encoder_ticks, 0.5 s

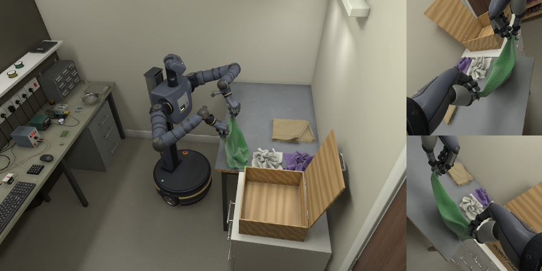R joints 93 56 -68 109 86 -75 18, 532 -189 238, 5 0 -100, 81 59 4, 1, tips 15 37 125, 22 52 126, 8 55 127, -13 47 121, -27 49 110. L joints 105 30 -82 111 73 -80 61, 507 16 239, 5 0 -100, -92 39 -5, 0, tips 15 -42 125, 23 -56 126, 3 -52 126, -13 -47 122, -28 -49 110. Torso joints 590. Base. Camera 1193 -1453 1517, -40 63 -67, 87 49 -7
3102,2683,1278,3291,3026,1190,2254,1,15,37,125,22,52,126,8,55,127,-13,47,121,-27,49,110,3248,2388,1114,3313,2883,1134,2737,0,15,-42,125,23,-56,126,3,-52,126,-13,-47,122,-28,-49,110,590,0,0,2048

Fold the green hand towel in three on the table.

3193,2584,1301,3280,2996,1112,2380,0,21,78,103,18,26,114,5,41,120,-13,47,121,-27,49,110,3304,2465,1177,3301,2950,1099,2626,0,21,-80,103,19,-35,116,5,-38,119,-13,-48,122,-28,-49,110,590,0,0,2048
